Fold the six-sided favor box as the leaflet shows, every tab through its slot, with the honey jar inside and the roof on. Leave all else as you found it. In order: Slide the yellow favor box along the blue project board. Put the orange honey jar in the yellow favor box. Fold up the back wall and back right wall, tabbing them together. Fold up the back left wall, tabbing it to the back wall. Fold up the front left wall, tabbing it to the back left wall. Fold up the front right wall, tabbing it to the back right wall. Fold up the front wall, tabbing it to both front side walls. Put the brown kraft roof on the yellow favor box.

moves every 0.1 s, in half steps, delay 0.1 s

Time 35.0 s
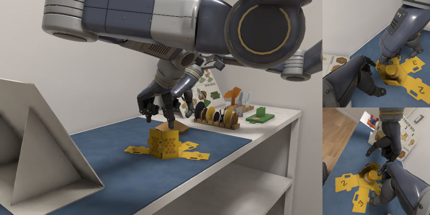C511 R515555479501600501409501458034t515513611i515580612m506544574r490540566l479539559e614515495 L498552462508600506560500420053t515499624i515407625m507456574r490460566l479461559e464483376

R519514484500566502500e537502503 L495496507498564502500
R519514484498566500500e525502501 L495498507499562504500
R519516484498564500500 L495500507501562504500
R520516486500564500500 L493500507501564504500
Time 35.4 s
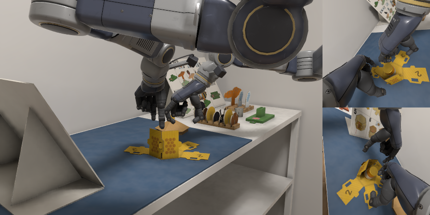C511 R518558476500600500400500500034t515513610i515581612m506544574r490540566l479539559e620515495 L497552464507600501522500402053t515500625i515407625m507456574r490460566l479461559e464481370

R520516486500566500500 L493500506501564504500
R519516484500566500500 L495500507501564504500
R519516484500566500500e467522488 L495500505501564504500
R517516484500566500500e457520488 L497502505501564504500
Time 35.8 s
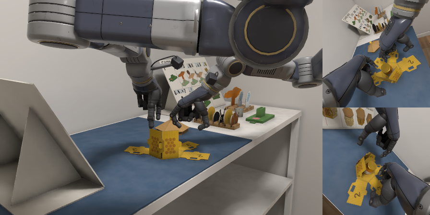C511 R523562473500600500415500552034t515513610i515581612m506544574r490540566l479539559e617521493 L495552466504600498469500405053t515500625i515407625m507456574r490460566l479461559e463489368

R519516484500566500500e450524484 L497502507503564504500
R520516486500564498500e447526478 L497504507503564504500
R520516486500564498500e444526475 L495506507503564504500
R521518483500566498500e443528471 L495510507503564504500
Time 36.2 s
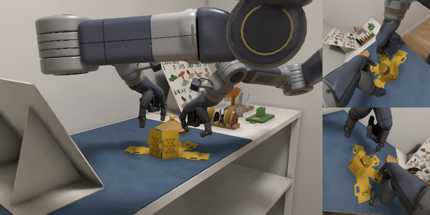C511 R527566470499600500449500586034t515513610i515581612m506544574r490540566l479539559e606527489 L494553467501600499429500430053t515500625i515407625m507456574r490460566l479461559e464499375

R521520483500566498500e444528467 L497516505502560502500
R520520486500566498500 L498528502502540502500
R519522484500564498500e445490483 L500540500500518502500
R521524481500564498500e438434508 L502540500500506502500
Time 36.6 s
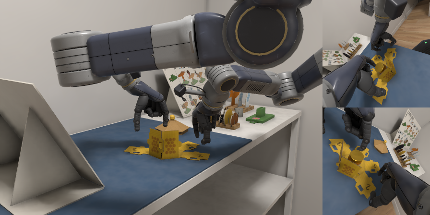C511 R531570466500600500496500600034t515513610i515581612m506544574r490540566l479539559e595530483 L493559468501600500411500455053t515500625i515407625m507456574r490460566l479461559e466504383

R518526486502560498500e441422512 L502530500
R513534491500542498500e460448504 L502516500
R507540496500520500500e480476500
R504538501500508500500e490486500
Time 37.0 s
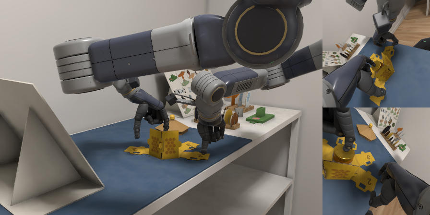C511 R533578464500600501527499596034t515513610i515581612m506544574r490540566l479539559e586519484 L493562468501600501411501455054t515500625i515406625m507456574r490460566l479461559e467506383

R502530502e492484502
R502516500e494488501
hold
Li501500501
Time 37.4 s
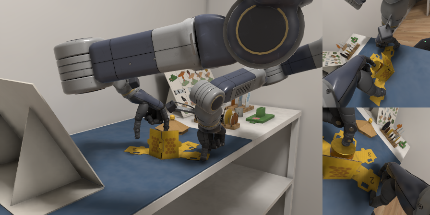C511 R533581464500600501529499596034t515513610i515581611m506544574r490540566l479539560e585516484 L493562468501600501411502455054t515500625i515406625m507456574r490460566l479461559e467506383

hold
Li501501501
hold
Rt501504497i501495497
Rt501505497i501494497
hold
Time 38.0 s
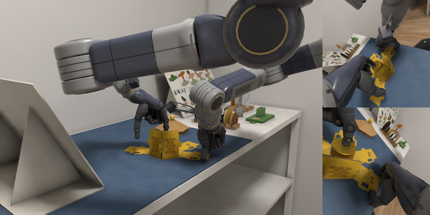C511 R533581464500600501529499596030t516516607i516578608m506544574r490540566l479539560e585517484 L493562469502600501411502455054t515500625i515406626m507456574r490460566l479461559e467506383

Rt501504499i501496499
Rt500501499i500498499 Li500502500
Rt500504499i500496499m500500499r500500499l500500499
Rt500506499i501493498m500500497r500500497l501500497
Rt500507499
Ri501492498m500500497r500500497
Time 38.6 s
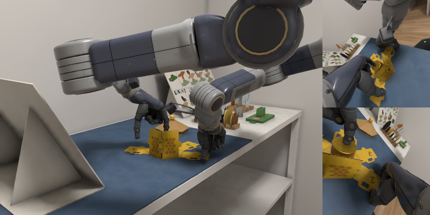C511 R533582464500600501528499596028t516517607i516577608m506544571r490540564l479539557e585517484 L493562469502600501411502455054t515500625i515406625m507456574r490460566l479461559e467506383

Rm500500497r500500497l501500498 Li500503500
Rm500500497l501500498
Rm500500497r500500497l500500498
R502500500m500500497r500500497l500500498
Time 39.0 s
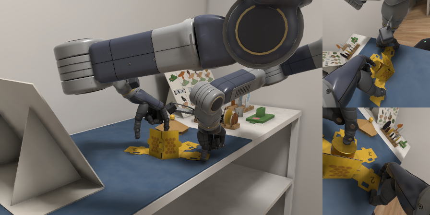C511 R533582464500600501528499596028t516517607i516577608m506544568r490540561l479539555e585517484 L493562469502600501411502455054t515500625i515406625m507456574r490460566l479461559e467506383

R502490500e499488504
R500478500500498498500m500500497r500501497l500501498e493474506
R493460504496498491500e478448502 Li501503501
R485450505494500483500e464432495 Li501504501
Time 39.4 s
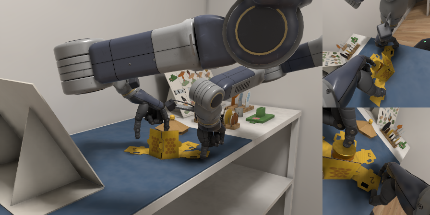C511 R533577465503600499528500596028t516517607i516577608m506544565r490541557l479540552e583511485 L493562469501600501411502455054t515500625i515406625m507456574r490460566l479461559e467506383

R475448507493500477500m500501498r500501499l500501499e456432484
R471456508493500475500e457440478
R479472506495500485500e472466483
Rt501507498r499501499l500501499e491488494
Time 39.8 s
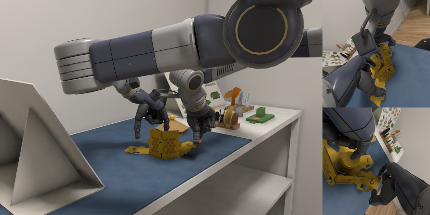C511 R528568466518598495528500596029t515517607i516577608m506545563r490542557l478541552e575499482 L493562469502600501411502455054t515500625i515406625m507456574r490460566l479461559e467506383

hold
hold
Li500504501
hold
hold
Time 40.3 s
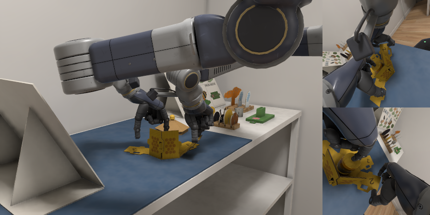C511 R528568466518598495528500596028t516517607i516577608m506545563r490542556l478542551e575498481 L493562469502600501411502455054t515500625i515406626m507456574r490460566l479461559e467506383

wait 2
Rt500504499i500496499
Rt500501500i500499500e498494498
Rt500498500i500502500 Li501504500
Rt499497501i499503502
Rt499496503i499504504
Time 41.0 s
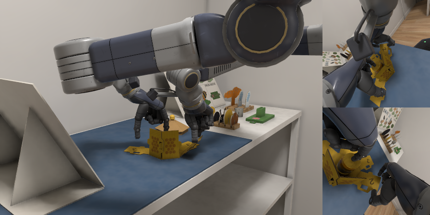C511 R528568466518598495528500596031t515516608i516578608m506545563r490542556l478542551e574498481 L493562469502600501411502455054t515500625i515406625m507456574r490460566l479461559e467506383

Rm500499505r500500503l501498504
R516502497505498513500t500498502m500499506r500499503l500499503 Li500505501
R541510490512496536500m500500506r500498507l501498506e546496536
R558518482514492550500m500500506r500500504l500499503
